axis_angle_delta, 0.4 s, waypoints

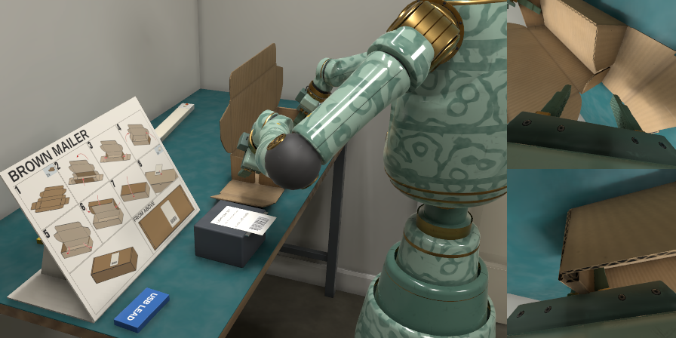R 514 -297 23, 50 5 -87, -12 99 -1, 9. L 460 120 92, 57 -53 -63, -9 72 -68, 73. Base. Camera -146 1273 688, 41 -80 -43, -89 -46 1

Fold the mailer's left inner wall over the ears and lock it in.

right position: 0.0 0.0 -0.5; rotation: -0.46 -0.87 -0.14 1.0; gripper: 0.7
left position: 0.6 -4.4 -0.5; rotation: 0.99 0.12 0.00 5.9; gripper: 5.9
